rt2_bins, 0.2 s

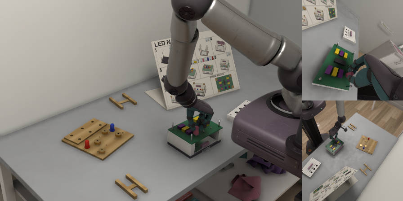R 388 -5 109, 0 0 -100, -25 -97 0, 8, tips 15 34 124, 24 56 125, 6 57 125, -10 43 56, -22 42 51. Base. Camera -356 961 891, 62 -61 -49, -69 -73 3

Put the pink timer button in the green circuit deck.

0 128 128 124 128 128 128 255 128 128 128 128 128 128 128 128 128 128 128 128 128 128 128 128 128 128
